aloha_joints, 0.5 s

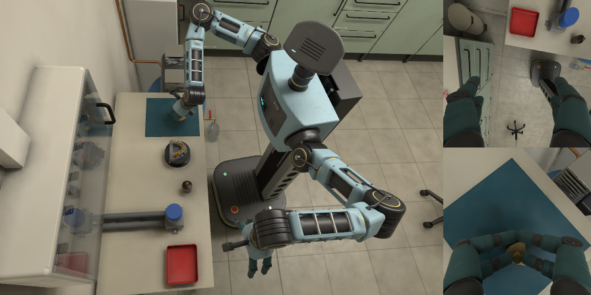R joints 104 41 -126 122 -115 79 45, 429 -209 26, 28 -32 -91, -75 -66 0, 0, tips 19 -6 108, 19 7 108, -19 13 109, -19 -13 109. L joints 21 123 -4 100 -55 101 -83, 342 456 339, 0 0 -100, 0 -100 0, 112, tips 19 66 131, 19 -66 131, -19 -66 131, -19 66 131. Torso joints 729. Base. Camera 536 536 1133, -21 -42 -88, -96 24 12
[0.361, 2.153, -0.070, 1.753, -0.961, 1.771, -1.454, 1.00, 0.019, 0.066, 0.131, 0.019, -0.066, 0.131, -0.019, -0.066, 0.131, -0.019, 0.066, 0.131, 1.816, 0.709, -2.197, 2.134, -2.004, 1.372, 0.783, 0.00, 0.019, -0.006, 0.108, 0.019, 0.007, 0.108, -0.019, 0.013, 0.109, -0.019, -0.013, 0.109, 0.729, 0.000, 0.000, 0.000]

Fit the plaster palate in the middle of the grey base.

[0.362, 2.153, -0.071, 1.754, -0.961, 1.771, -1.454, 1.00, 0.019, 0.066, 0.131, 0.019, -0.066, 0.131, -0.019, -0.066, 0.131, -0.019, 0.066, 0.131, 1.860, 0.728, -2.177, 2.168, -1.979, 1.392, 0.744, 0.00, 0.019, -0.007, 0.108, 0.019, 0.007, 0.108, -0.019, 0.010, 0.107, -0.019, -0.009, 0.107, 0.729, 0.000, 0.000, 0.000]
